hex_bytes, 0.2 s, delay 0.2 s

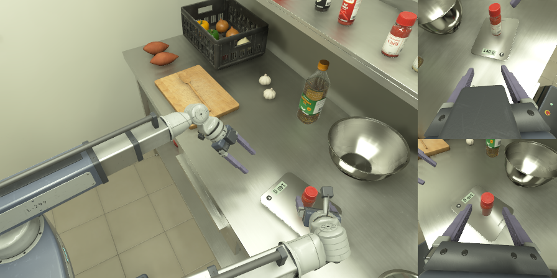R 281 769 434, 16 64 75, 98 0 -21, 72. L 112 786 599, 68 71 -19, -40 13 -91, 64. Camera 907, -1 75 66, 100 2 0

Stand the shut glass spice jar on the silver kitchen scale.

7F08057B47FD8228001A1800800800800800800325
